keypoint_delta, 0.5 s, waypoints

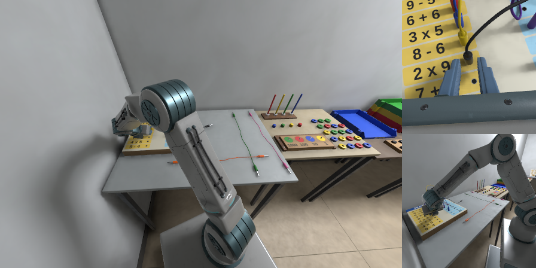R -306 512 572, 6 73 68, 100 0 -9, 23. Base. Head -23 43. Camera 587, 0 68 73, 100 0 0

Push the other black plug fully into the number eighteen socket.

R483423445545521475537487495 B500500500
